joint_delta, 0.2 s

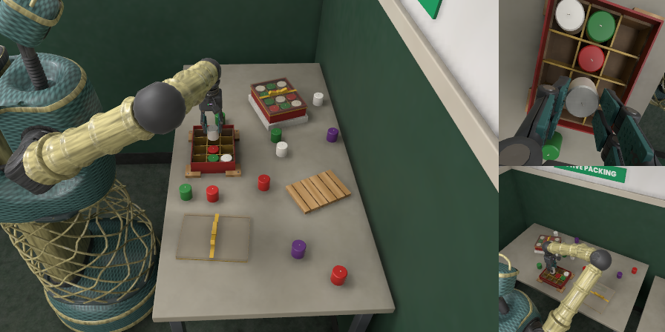R joints 127 14 66 115 -61 -66 -7, 550 127 121, 1 0 -100, -100 -7 -1, 41. Torso joints 511. Base. Camera 698 -1057 1098, -1 71 -71, 100 2 1

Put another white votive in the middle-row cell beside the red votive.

R496493493502493511506489 B500500500
